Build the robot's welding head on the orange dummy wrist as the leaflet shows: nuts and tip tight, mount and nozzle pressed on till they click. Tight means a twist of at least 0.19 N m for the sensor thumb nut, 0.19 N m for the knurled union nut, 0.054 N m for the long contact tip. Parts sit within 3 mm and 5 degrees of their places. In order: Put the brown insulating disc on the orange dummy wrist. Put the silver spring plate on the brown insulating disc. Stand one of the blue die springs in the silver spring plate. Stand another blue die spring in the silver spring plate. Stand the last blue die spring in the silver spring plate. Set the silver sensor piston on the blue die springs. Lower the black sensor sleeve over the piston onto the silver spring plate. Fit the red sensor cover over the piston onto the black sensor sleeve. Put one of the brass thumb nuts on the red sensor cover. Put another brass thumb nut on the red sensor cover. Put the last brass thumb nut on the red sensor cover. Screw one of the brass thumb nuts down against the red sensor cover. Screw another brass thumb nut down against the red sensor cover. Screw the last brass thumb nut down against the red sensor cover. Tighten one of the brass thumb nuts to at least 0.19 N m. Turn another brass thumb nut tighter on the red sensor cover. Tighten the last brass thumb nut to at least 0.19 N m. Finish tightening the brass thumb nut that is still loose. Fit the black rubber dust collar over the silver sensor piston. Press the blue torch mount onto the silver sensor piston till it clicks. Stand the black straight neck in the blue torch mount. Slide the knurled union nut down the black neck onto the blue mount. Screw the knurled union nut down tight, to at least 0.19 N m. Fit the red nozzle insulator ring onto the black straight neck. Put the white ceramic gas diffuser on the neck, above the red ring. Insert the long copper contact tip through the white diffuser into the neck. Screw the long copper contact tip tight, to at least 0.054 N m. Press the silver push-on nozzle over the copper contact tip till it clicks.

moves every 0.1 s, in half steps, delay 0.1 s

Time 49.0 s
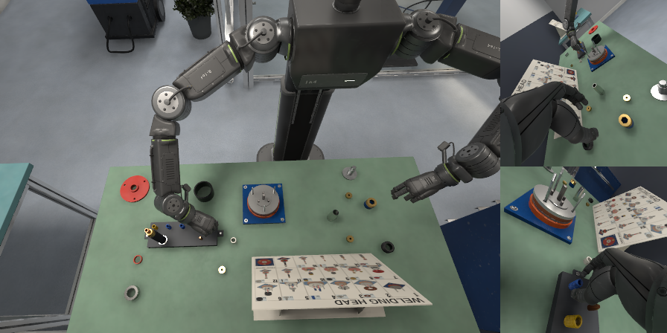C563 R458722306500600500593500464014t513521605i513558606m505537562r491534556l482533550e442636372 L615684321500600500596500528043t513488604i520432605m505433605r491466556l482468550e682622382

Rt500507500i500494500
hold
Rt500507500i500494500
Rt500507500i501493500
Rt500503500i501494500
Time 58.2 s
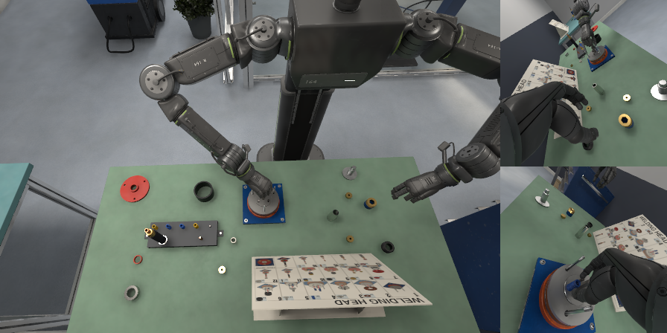C563 R506710335506600496587493452012t512522605i512556605m506537562r492534555l482533550e434627383 L615684321500600500596500528043t513488604i520432605m505433605r491466556l482468550e682622382

R469420495500506500500i500501500
R443430483501514502500
R410460467501522502500
R384488455503530503500
R366508446503534503500
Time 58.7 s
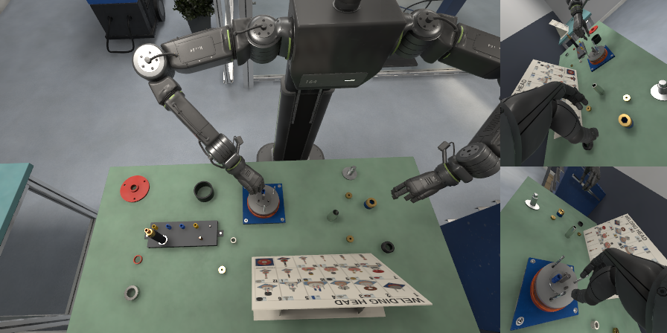C563 R497697332505600496583494445014t512521605i512558605m506537562r492534555l482533550e431620392 L615684321500600500596500528043t513488604i520432605m505433605r491466556l482468550e682622381

R355516443503536503500
R354520441503538503500
R351520441503538503500
R353520440503538503500
R353520440501538504500
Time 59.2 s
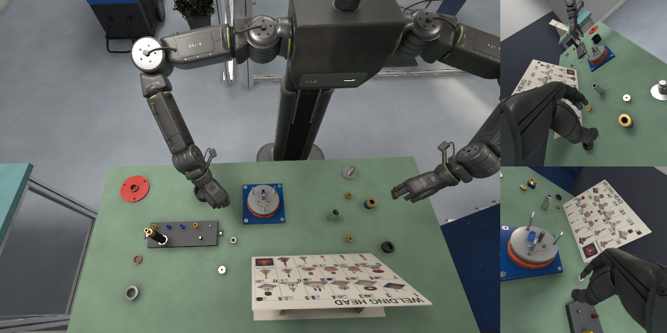C563 R468700320503600498567497426014t512521605i512558605m506537562r492534555l482533550e430618397 L615684321500600500596500528043t513488604i520432605m505433605r491466556l482468550e682622381

R353522440501538504500
R354524441503538503500
R365534448503534503500e512520447
R383546453503530503500
R419556467501522504500
